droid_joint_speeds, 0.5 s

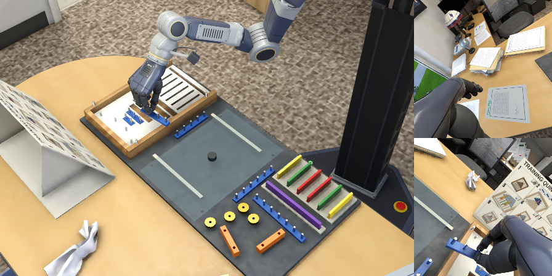R joints 79 26 -39 96 37 -78 -26, 445 -467 112, 9 -1 -100, 99 -10 9, 0, tips 15 38 125, 17 54 126, 6 44 65, -10 42 57, -22 41 53. L joints 74 82 -32 115 83 -115 29, 371 333 413, 0 0 -100, -100 0 0, 96, tips 15 12 123, 21 -106 124, 4 -106 125, -13 -107 122, -28 -104 102. Torso joints 554. Base. Camera 1179 297 1189, -52 -40 -76, -58 82 -4

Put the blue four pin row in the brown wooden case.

[0.03, -0.07, 0.03, -0.06, -0.11, 0.11, 0.04, 1.00, 0.000, 0.000, 0.000, 0.000, 0.000, 0.000, 0.000, 0.000, 0.000, 0.000, 0.000, 0.000, 0.000, 0.000, 0.000, 0.00, 0.00, 0.00, 0.00, 0.00, 0.00, 0.00, 0.00, 0.000, 0.000, 0.000, 0.000, 0.000, 0.000, 0.000, 0.000, 0.000, 0.000, 0.000, 0.000, 0.000, 0.000, 0.000, 0.000, 0.000, 0.000, 0.000]
